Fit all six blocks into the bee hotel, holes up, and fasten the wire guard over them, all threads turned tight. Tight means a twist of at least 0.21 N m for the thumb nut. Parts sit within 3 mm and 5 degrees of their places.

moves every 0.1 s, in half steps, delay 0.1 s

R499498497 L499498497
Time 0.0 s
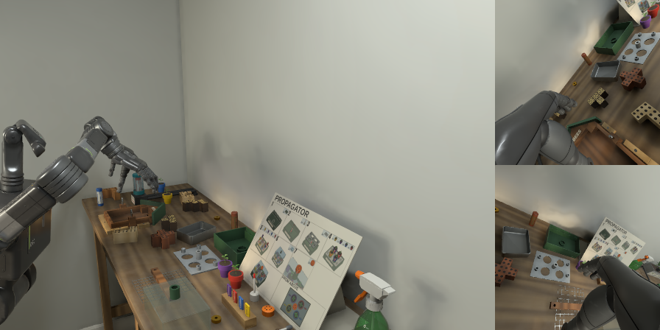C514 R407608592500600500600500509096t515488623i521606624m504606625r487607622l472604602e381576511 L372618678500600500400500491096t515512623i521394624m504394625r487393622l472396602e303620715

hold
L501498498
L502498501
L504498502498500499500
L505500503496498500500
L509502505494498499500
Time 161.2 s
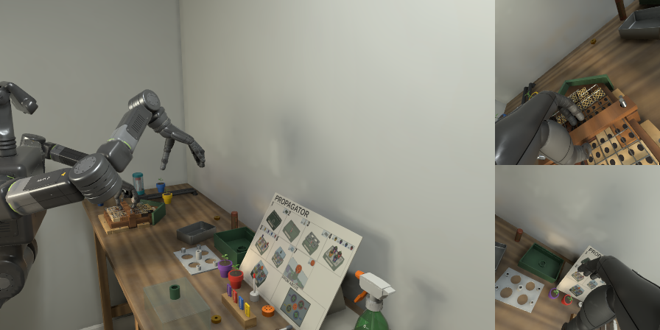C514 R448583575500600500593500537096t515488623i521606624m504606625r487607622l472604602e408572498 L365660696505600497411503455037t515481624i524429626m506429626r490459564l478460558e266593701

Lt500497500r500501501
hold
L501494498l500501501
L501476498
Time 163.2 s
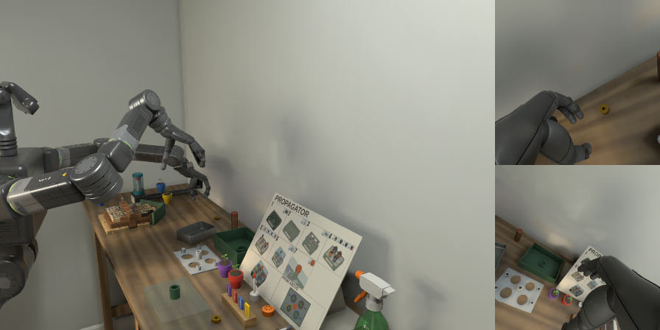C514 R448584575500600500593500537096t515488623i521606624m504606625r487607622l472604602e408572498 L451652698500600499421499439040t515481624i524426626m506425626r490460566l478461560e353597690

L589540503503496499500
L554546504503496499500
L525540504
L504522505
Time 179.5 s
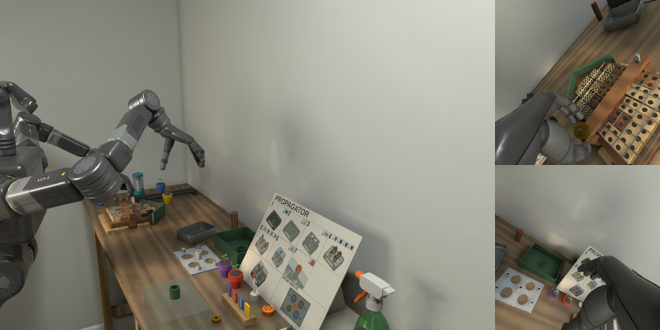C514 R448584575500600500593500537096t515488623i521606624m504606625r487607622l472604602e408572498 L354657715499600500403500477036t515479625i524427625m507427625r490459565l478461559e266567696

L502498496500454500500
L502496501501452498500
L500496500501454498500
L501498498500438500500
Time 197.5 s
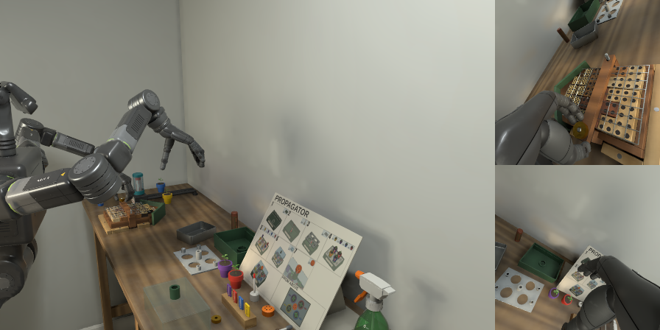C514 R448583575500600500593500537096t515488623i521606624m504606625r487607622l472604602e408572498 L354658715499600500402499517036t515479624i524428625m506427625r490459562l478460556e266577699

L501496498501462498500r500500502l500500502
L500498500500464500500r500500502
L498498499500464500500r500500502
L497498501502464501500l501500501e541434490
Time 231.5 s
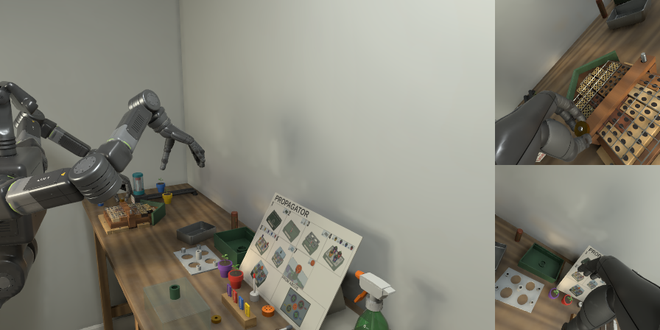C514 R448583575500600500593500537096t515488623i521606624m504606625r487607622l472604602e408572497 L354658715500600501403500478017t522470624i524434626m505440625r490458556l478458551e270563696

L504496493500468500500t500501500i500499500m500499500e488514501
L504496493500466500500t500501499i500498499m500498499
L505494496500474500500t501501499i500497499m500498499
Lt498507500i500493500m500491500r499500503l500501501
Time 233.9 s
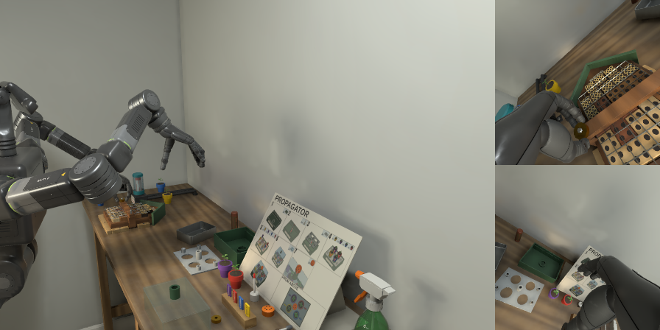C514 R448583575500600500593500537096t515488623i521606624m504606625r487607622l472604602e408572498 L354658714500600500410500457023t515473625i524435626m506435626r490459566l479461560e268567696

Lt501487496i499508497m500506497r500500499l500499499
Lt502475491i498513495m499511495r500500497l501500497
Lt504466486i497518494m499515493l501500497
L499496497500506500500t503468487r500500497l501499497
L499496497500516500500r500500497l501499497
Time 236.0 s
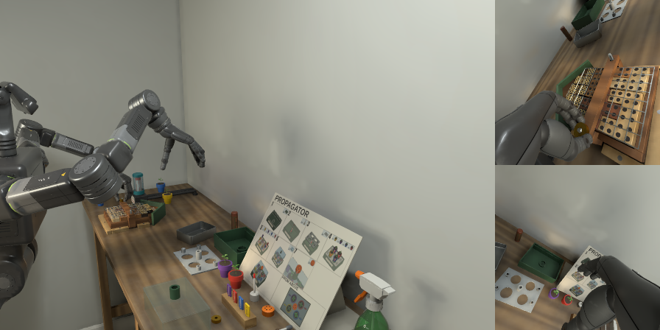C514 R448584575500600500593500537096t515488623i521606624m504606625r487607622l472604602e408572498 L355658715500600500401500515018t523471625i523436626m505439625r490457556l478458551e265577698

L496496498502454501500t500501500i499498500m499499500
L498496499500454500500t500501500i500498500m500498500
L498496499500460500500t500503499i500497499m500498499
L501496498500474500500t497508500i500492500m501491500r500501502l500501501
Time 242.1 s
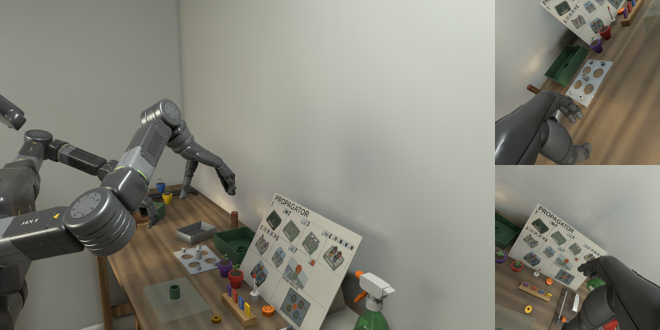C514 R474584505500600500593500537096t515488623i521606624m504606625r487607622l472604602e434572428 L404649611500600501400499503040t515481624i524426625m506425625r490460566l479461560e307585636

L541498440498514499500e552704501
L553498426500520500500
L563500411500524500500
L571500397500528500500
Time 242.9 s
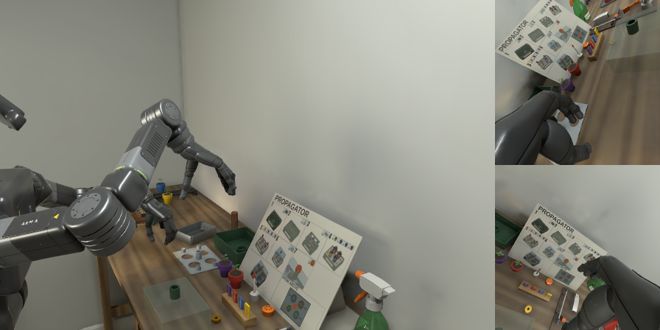C514 R474584505500600500593500537096t515488623i521606624m504606625r487607622l472604602e434572428 L429650577499600500406499535040t515481624i524426625m506425625r490460566l479461560e349634625

L579500381499534497500
L580500380501532498500
L580500384500532500500
L581500382498530499500
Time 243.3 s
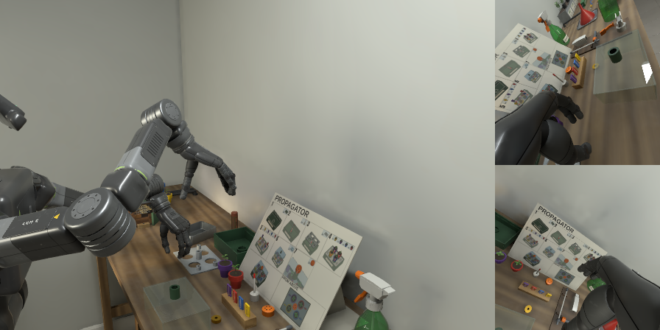C514 R474584505500600500593500537096t515488623i521606624m504606625r487607622l472604602e434572428 L445650554499600501417499555040t515481624i524426625m506425625r490460566l479461560e372637610

L580500384498530499500
L578500383499528497500
L580500384499528497500
L580506384499526497500
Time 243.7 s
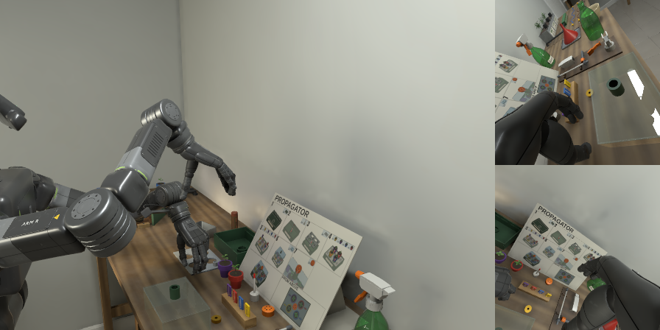C514 R474584505500600500593500537096t515488623i521606624m504606625r487607622l472604602e434572428 L461651531499600501429499571040t515481624i524426625m506425625r490460566l479461560e390633592

L581512387498522499500
L569528401498518499500
L557542419498516499500e536468420
L535548451499510497500e520474459
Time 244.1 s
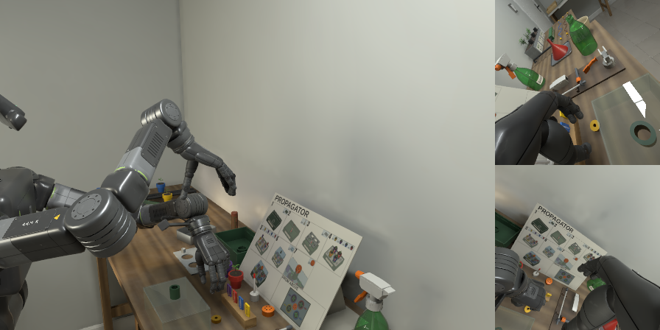C514 R474584505500600500593500537096t515488623i521606624m504606625r487607622l472604602e434572428 L474654513499600501439498579040t515481624i524426625m506425625r490460566l479461560e399628576

L519542481497506496500e509482487
L505528498e502496501
hold
hold
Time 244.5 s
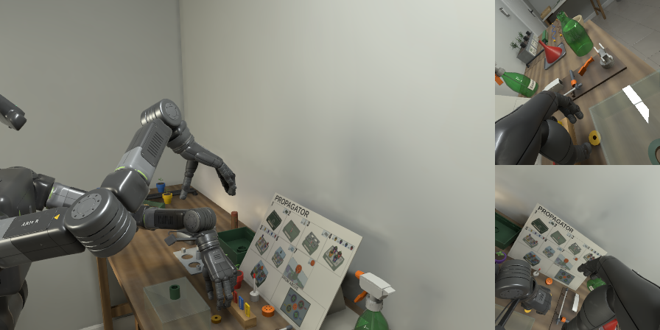C514 R474584505500600500593500537096t515488623i521606624m504606625r487607622l472604602e434572428 L478662508500600501443499582040t515481624i524426625m506425625r490460566l479461560e402624570

L497498501
hold
hold
hold
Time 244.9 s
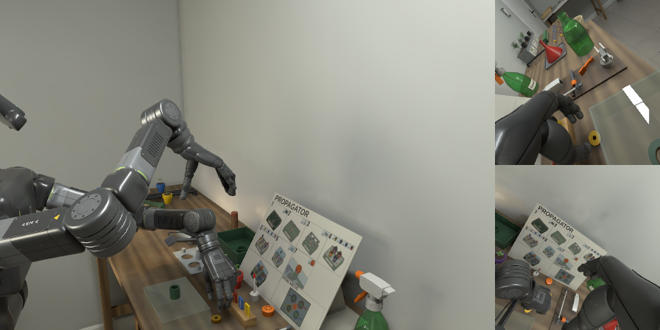C514 R474584505500600500593500537096t515488623i521606624m504606625r487607622l472604602e434572428 L478662508500600500442500582040t515481624i524426625m506425625r490460566l479461560e402624571

L494498506
hold
hold
L497496501
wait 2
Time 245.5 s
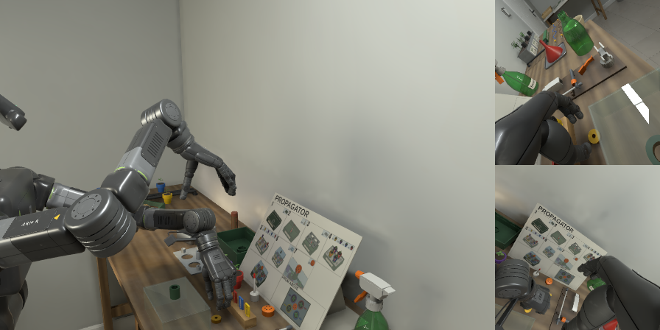C514 R474584505500600500593500537096t515488623i521606624m504606625r487607622l472604602e434572428 L478662508500600500442500582040t515481624i524426625m506425625r490460566l479461560e401624572

L496510500500510500500e504492497
L496522500500520500500e505488496
L496536503500522500500e506490494
L496542503500518500500e504494493
L496542503e503496495
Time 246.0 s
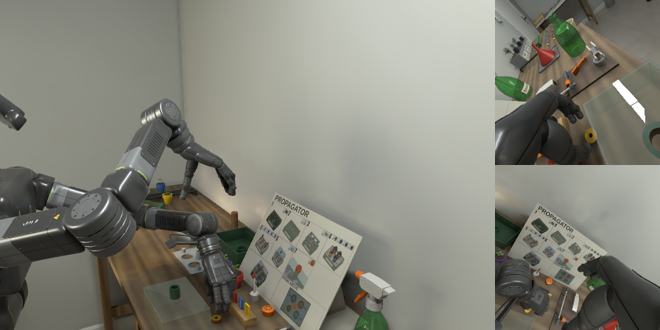C514 R474584505500600500593500537096t515488623i521606624m504606625r487607622l472604602e434572428 L477666508500600500451500587040t515481624i524426625m506425625r490460566l479461560e402623571

L499538502t500497500i500503500m500502500e502496496
L499528502t500495500i500505500m500505500e501498498
L496520503i500505500e501498498
L497508501t499496500i500505500m500505500
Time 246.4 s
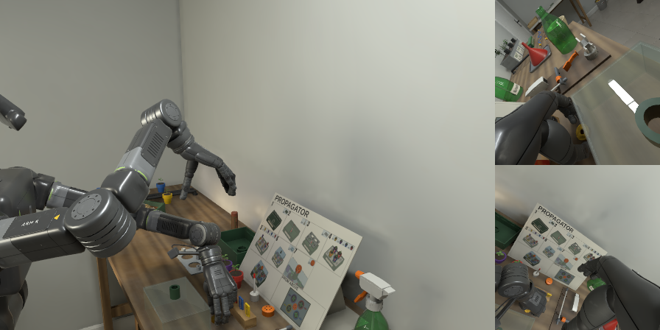C514 R474584505500600500593500537096t515488623i521606624m504606625r487607622l472604602e434572428 L477674508500600501454499589035t516478624i524428625m506427625r490460566l479461560e402622571

Lt499496500i500505500m500505500
Lt500496500i500505500m500505500
Lt500496500i500505500m500505500
Lt500499500i500505500m500505500
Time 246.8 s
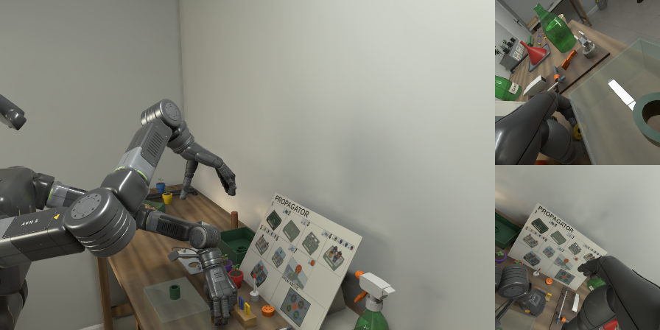C514 R474584505500600500593500537096t515488623i521606624m504606625r487607622l472604602e434572428 L477675508500600501454499589023t515473624i524435626m506434625r490460566l479461560e402622570

Lt500501500i500501500m500505500
Lt500499500i500502500m500501500
L496498503t501491498i499504499m500501499r500500499l500500499
Lt501484496i499507498m500503498r500500497l500500497
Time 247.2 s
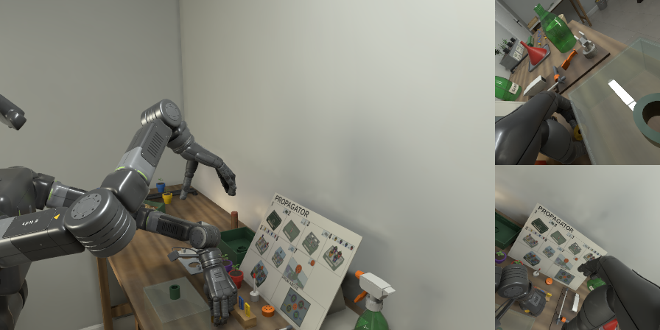C514 R474584505500600500593500537096t515488623i521606624m504606625r487607622l472604602e434572428 L477675508500600501454499589022t515474625i524437626m506437625r490460566l479461560e402622570

Lm500504498l501500497
L497484501i499508498m500506498r500500497
L497462501t502487497r500500497l501499498e506478510
L499428502t502486497r500500497l500500498e512460516
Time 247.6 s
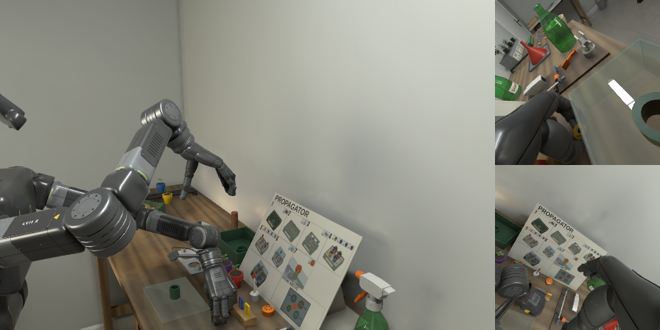C514 R474584505500600500593500537096t515488623i521606624m504606625r487607622l472604602e434572428 L477675508500600501454499589019t514472624i524437626m507437625r490460563l479461557e402622571

L497396501i498509497r500500497l500500498e513446518
L493378510498498499500r500500497l500500498e510442528
L481376526500490500500t503485496l500499498
L465406556500478500500t503484495m499506497r500499498l500499498
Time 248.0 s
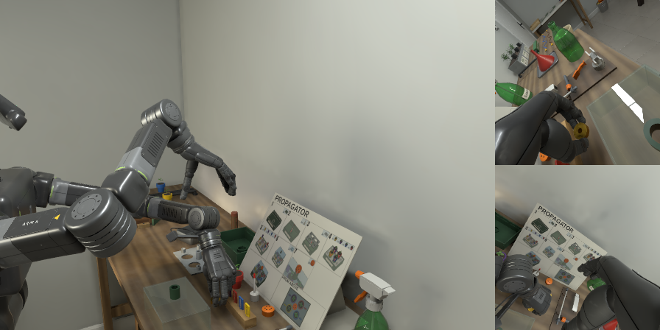C514 R474584505500600500593500537096t515488623i521606624m504606625r487607622l472604602e434572428 L477655509501600500453500588019t514472625i524437626m507438625r490460559l479460554e404610578

L447444587500462500500t503482495i498510497m499507497l500499498
L432482611499450502500r499499499
L427496615499442502500r499499499l500499499
L429498612499438502500
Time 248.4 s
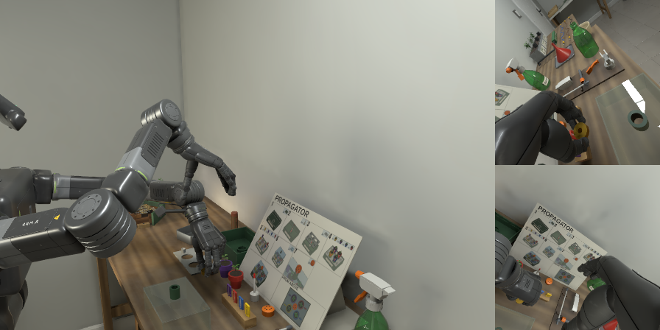C514 R474584505500600500593500537096t515488623i521606624m504606625r487607622l472604602e434572428 L469645523501600501435500576019t515471624i524437626m506438625r490459557l478459552e398608595

L430498610500434500500
L431500608499432502500r500499499e422494586
L432498606500430500500
L434498606500428500500
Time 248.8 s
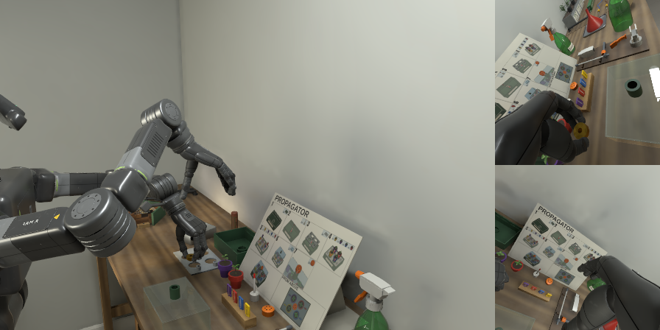C514 R474584505500600500593500537096t515488623i521606624m504606625r487607622l472604602e434572428 L455645545500600500409500542019t515471624i524437626m506438625r490458557l478458551e382609615

L434498603501424503500
L436498602501424503500
L436498602501422503500
L436500602500422500500e445492530
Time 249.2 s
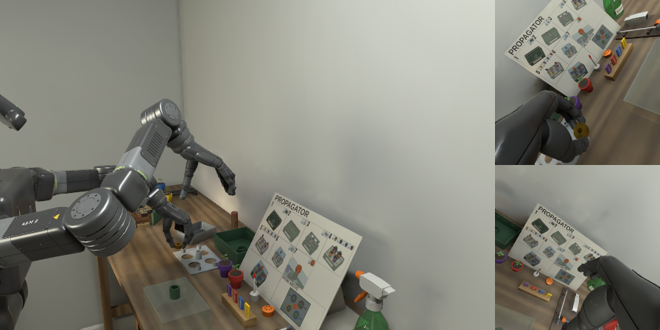C514 R474584505500600500593500537096t515488623i521606624m504606625r487607622l472604602e434572428 L443645565500600500400500494019t515471624i524437626m506438625r490458556l478458551e369608626

L437500600502422501500e452482526
L438498598502420501500e455480524
L440498599501420503500e457488520
L438498598499420502500e457494518
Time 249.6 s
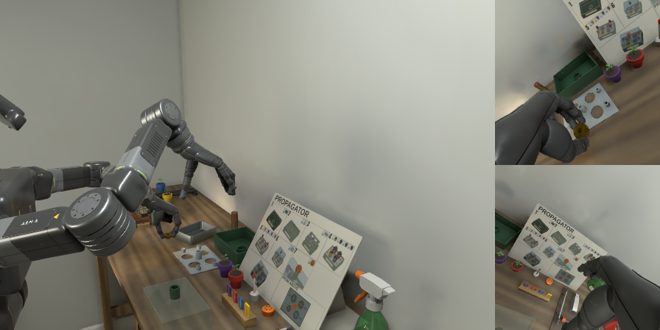C514 R474584505500600500593500537096t515488623i521606624m504606625r487607622l472604602e434572428 L429645588501600500421501439019t515471624i524437626m506438625r490458556l478458551e356605633

L438500598501420503500e460496515
L437498600501420503500
L437498600501420503500
L436498602501420503500e454488514
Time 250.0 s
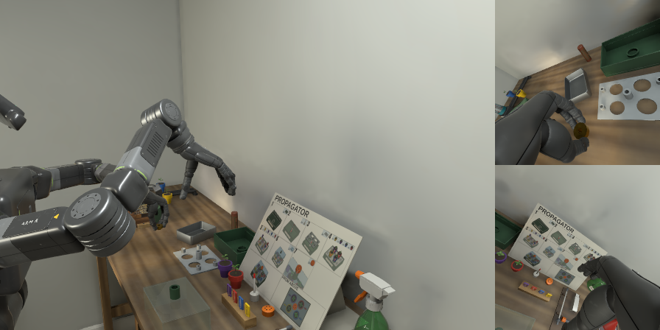C514 R474584505500600500593500537096t515488623i521606624m504606625r487607622l472604602e434572428 L417645607500600500462500407019t515471624i524437626m506438625r490458556l478458551e347604636

L437500600502422501500t501483495i499511496m500506498r500499499e458474511
L436498602502422501500e455460512
L436496602500424500500e457456509
L435496604500426500500e455458508
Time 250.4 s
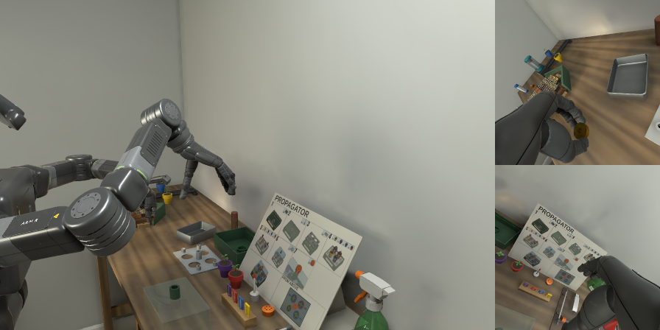C514 R474584505500600500593500537096t515488623i521606624m504606625r487607622l472604602e434572428 L405645627500600500514500401019t514471624i525437626m506438625r490457556l478458551e338598638

L434496606500428500500e459466505
L433498605502432501500e460476503
L432496606502434501500e462484503
L431496608502436501500e470488502
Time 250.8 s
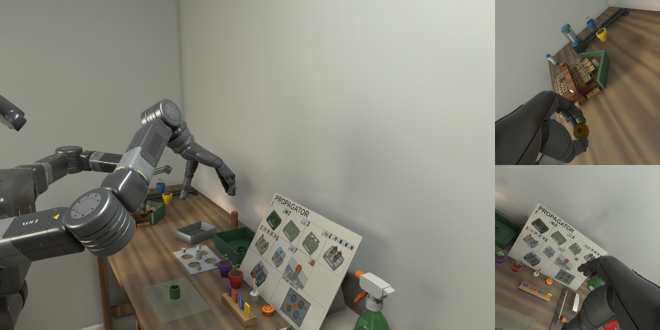C514 R474584505500600500593500537096t515488623i521606624m504606625r487607622l472604602e434572428 L394645646500600500554500416019t514471624i525438626m506438625r490457556l478458551e331593639

L430498610500440500500e475496500
L435502604500448500500t504483495m500507497
L440510595502456501500
L457520568502468501500
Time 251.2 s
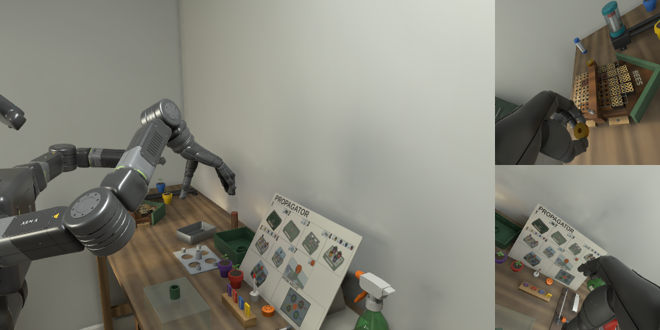C514 R474584505500600500593500537096t515488623i521606624m504606625r487607622l472604602e434572428 L380646669500600499585499447019t514471624i525437626m506438625r490457556l478458551e325592639

L473528538502482501500
L488526514502492501500
L497514501
hold
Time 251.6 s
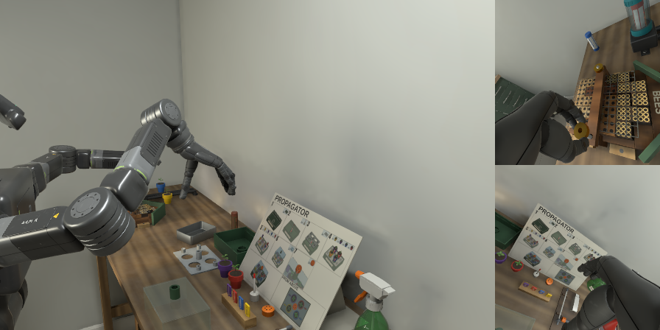C514 R474584506500600500593500537096t515488623i521606624m504606625r487607622l472604602e434572428 L375651677500600499591500458019t515471624i525437626m506438625r490457556l478458551e325593639

hold
hold
hold
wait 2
L501496494
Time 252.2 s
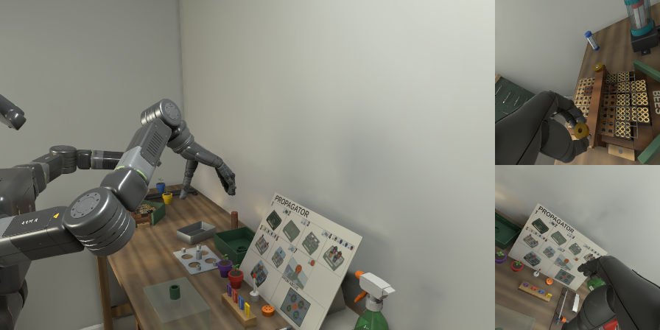C514 R474584505500600500593500537096t515488623i521606624m504606625r487607622l472604602e434572428 L375652677499600500591501458019t515471624i525437626m506438625r490457556l478458551e326593639

hold
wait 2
L497496496
L495500493
L494502490499500497500
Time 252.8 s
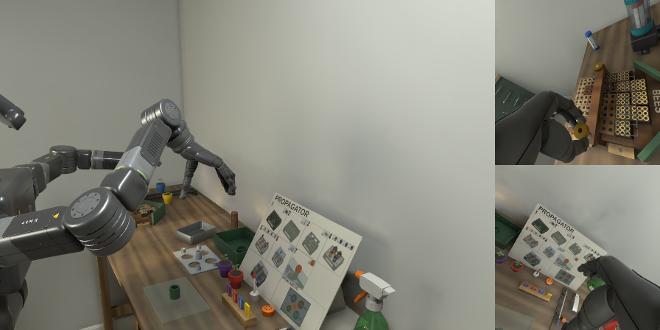C514 R474584505500600500593500537096t515488623i521606624m504606625r487607622l472604602e434572428 L375651677499600500591501458019t515471624i525437626m506438625r490457556l478458551e326593639

L495504493
L497504496
L499506497
L499506497
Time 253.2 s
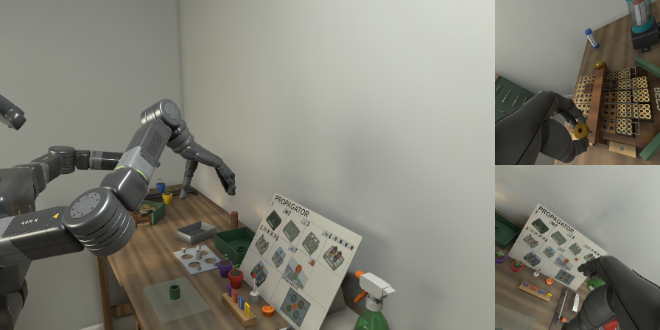C514 R474584505500600500593500537096t515488623i521606624m504606625r487607622l472604602e434572428 L375653676501600500591499458019t515471624i525437626m506438625r490457556l478458551e325594639

L499506497
L499508497
L499508497
L499510497
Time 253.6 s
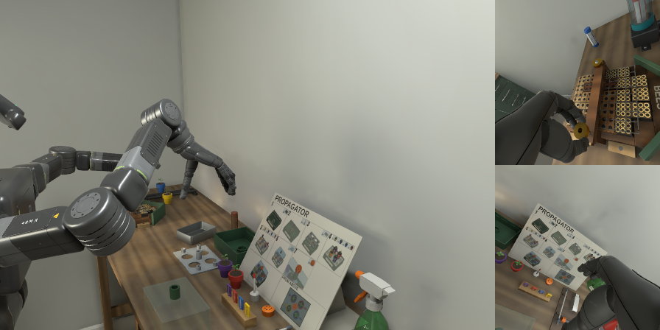C514 R474584505500600500593500537096t515488623i521606624m504606625r487607622l472604602e434572428 L375655676500600500591499458019t515471624i525437626m506438625r490457556l478458551e325594639

L499508497
L499508497
hold
hold
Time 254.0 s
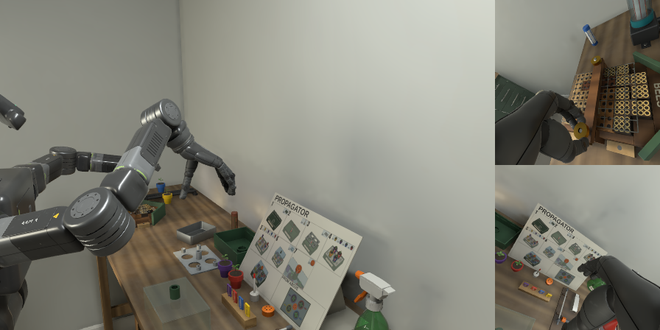C514 R474584505500600500593500537096t515488623i521606624m504606625r487607622l472604602e434572428 L375657676500600499591499458019t515471624i525437626m506438625r490457556l478458551e325595639

L499498497500546500500
L498498499500592500500i497511497m499506498
L498498499500620500500t503485496m500505498
L498498499501622498500i498510497
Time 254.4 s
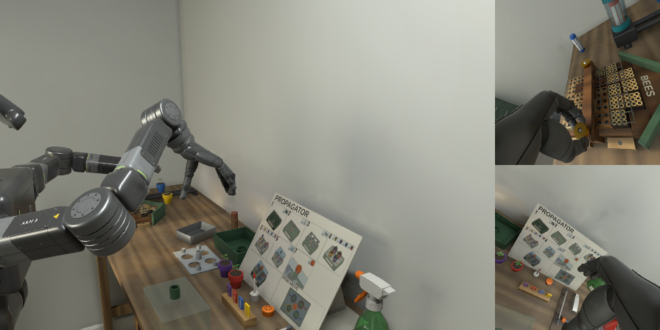C514 R474584505500600500593500537096t515488623i521606624m504606625r487607622l472604602e434572428 L374657676500600499576499435019t515471624i524437626m506438625r490457556l478458551e319595638

L498498499501624498500t502486496
Re500498500 L499500497501624498500t501486496m500504499e391510467
L501500498500622500500
L501500498500622500500t500486496
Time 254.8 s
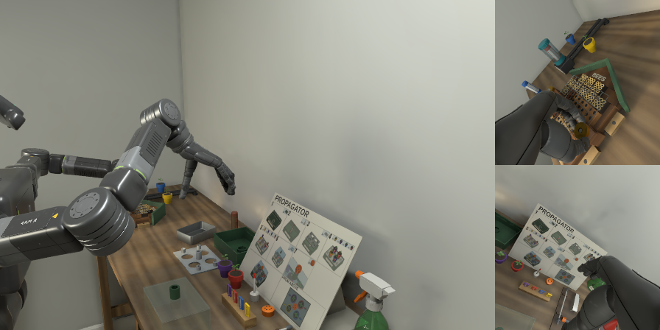C514 R474583505500600500593500537096t515488623i521606624m504606625r487607622l472604602e434572428 L374657676500600500494500400019t516471624i524437626m507438625r490457556l478458551e294596632

Re500500500 L499500497500608500500e443484472
L499500497499592497500e467470482
L499500497498582499500
L499500497498576499500
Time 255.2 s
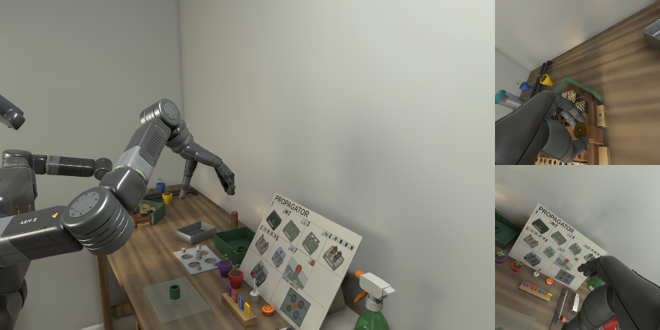C514 R473583505500600500593500537096t515488623i521606624m504606625r487607622l472604602e434572428 L374657676500600500436500423019t515471624i524436626m507437625r490457556l478458551e287594629

L499500497500574500500
L499500497500574500500
L499500497498578499500
L501500498497586501500
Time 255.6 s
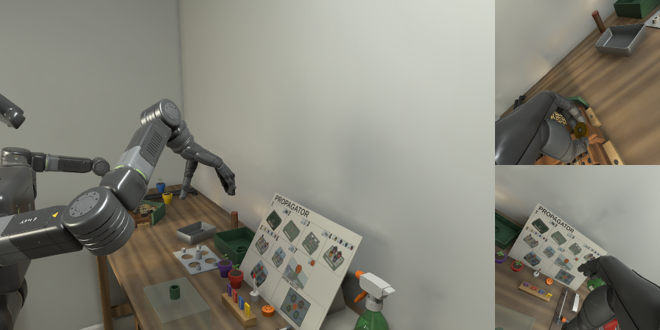C514 R474584505500600500593500537096t515488623i521606624m504606625r487607622l472604602e434572428 L374657676500600501405500469019t515471624i524436626m507437625r490457556l478458551e288593629

L501500498497592501500
L501500498499602502500
L501498498498608499500t501490498i499508498
L501498498498584499500t500496499i499503499m500502499
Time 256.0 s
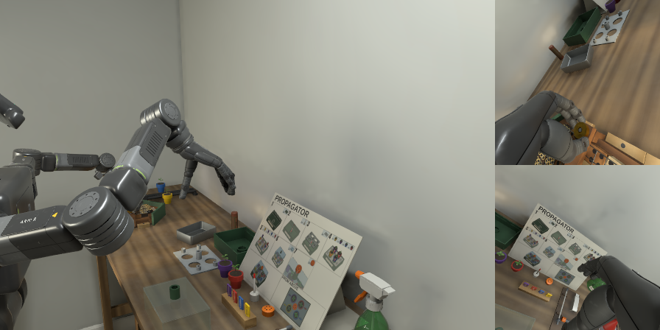C514 R474583505500600500593500537096t515488623i521606624m504606625r487607622l472604602e434572428 L375657676500600501405500531019t515471624i524436626m507437625r490457556l478458551e302594635

L499498497t500501500i500499500m500499500
L497498496499476502500t499501500i500499500m500498500
L497498494499420502500t499502500i500499500m500497500
L497498494499394502500t500502500i500498500m500497500
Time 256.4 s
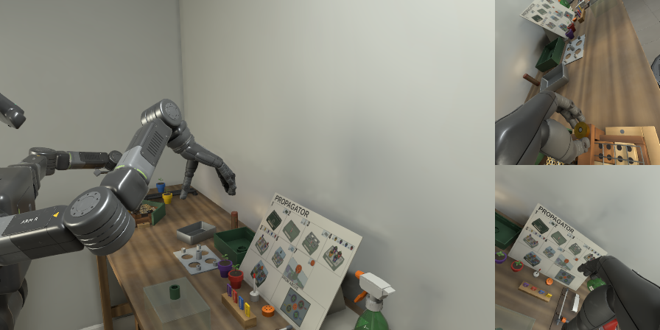C514 R474584506500600500593500538096t515488623i521606624m504606625r487607622l472604602e434572428 L375658676500600500410500544023t515473624i524434626m507436625r490457556l478458551e300594634

L497496494500396500500t500505500i500494500m500494500r500500501l500500501
Re501502503 L499496497500404500500t500506500i500493500m500492500r500502504l501502503e450464475
L501496498501418498500t500504500m500493500r500503505l501502505e469444481
L504498497500426500500i499498499m500497500r500502506l500501503
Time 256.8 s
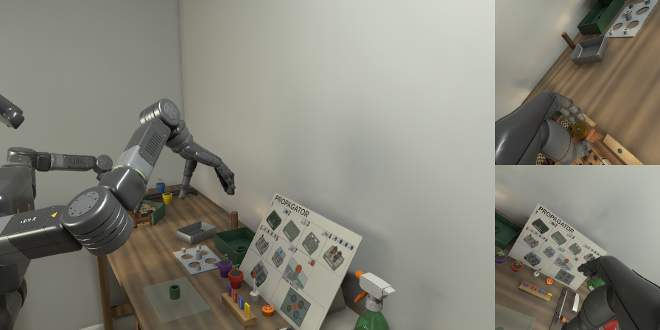C514 R473583505500600500593500537096t515488623i521606624m504606625r487607622l472604602e434572428 L374657676499600500402499479035t515478624i524428626m507428625r490459558l479460553e289589630

L505496496500430500500m500501500l500500502
L502498496500432500500l500500502
L499498497501432498500r500500502
L498498499501430498500r500500502l500500502
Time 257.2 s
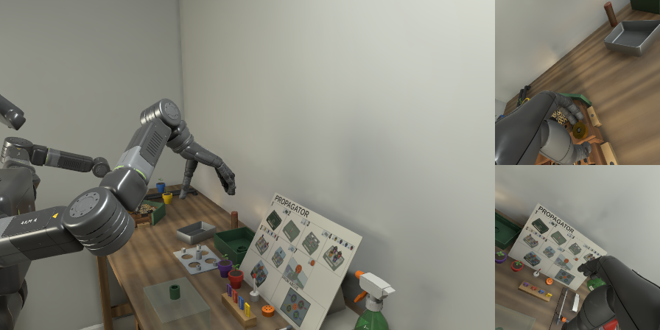C514 R474583505500600500593500537096t515488623i521606624m504606625r487607622l472604602e434572428 L375657676499600500422499438037t515479624i523427625m507428625r490460563l478460557e289583629

L500498500500426500500r500500502
L502498501500412500500r500500502l500500502
L503498499500394500500
L503496499502382501500
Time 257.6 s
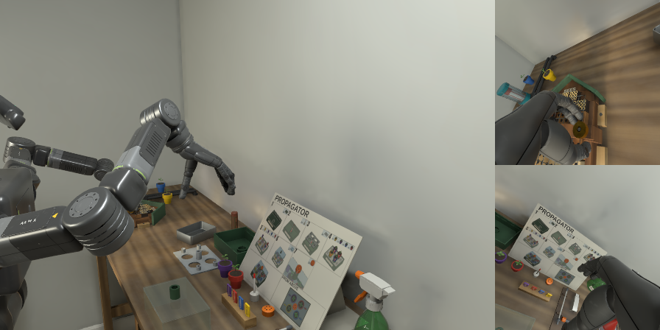C514 R473583505500600500593500537096t515488623i521606624m504606625r487607622l472604602e434572428 L374657676500600499464499407037t515479624i523427625m507428625r490460566l478460559e294586632

L503496499502376501500l501501501
L501498498502376501500
L499500497499374502500t500497500i500501500m500503500
L499498497499374502500t500495500i500504500m500505500
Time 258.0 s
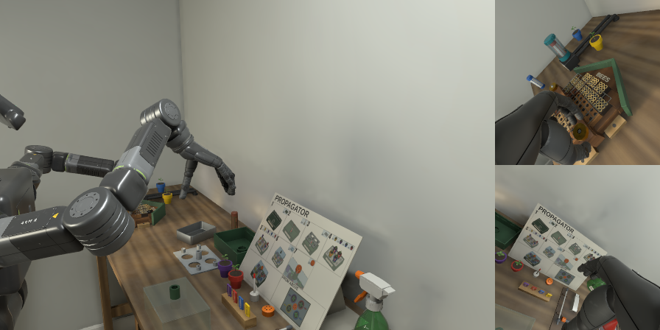C514 R474584505500600500593500537096t515488623i521606624m504606625r487607622l472604602e434572428 L375657676501600501533500406037t515479624i523427625m507428625r490460566l479461560e306594636

L500498496499380502500t500495500m500505500
L500498496499420502500t500495500i500504500m500505500e566524504
L498498495499474502500t500496500i500504500m500505500
L496496498500538500500t500496500i500504500m500506500
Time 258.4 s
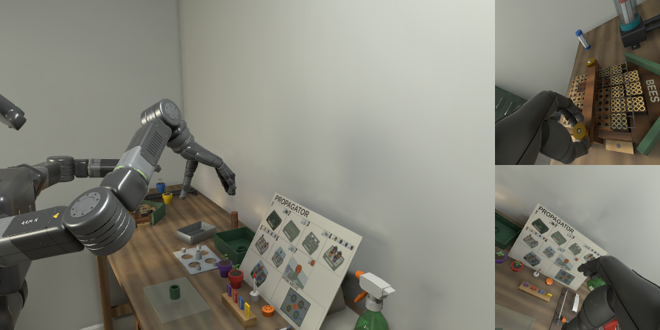C514 R474584506500600500593500537096t515488623i521606624m504606625r487607622l472604602e434572428 L375657676500600500589500453026t515474624i523431625m507433626r490460566l479461560e324603638

L496498498500586500500t500501499i500504500m500501499
L496498498500614500500t500501500i500504500
L499498497498622499500i500504500
L499498497498622499500t500497500i500499500m500502500
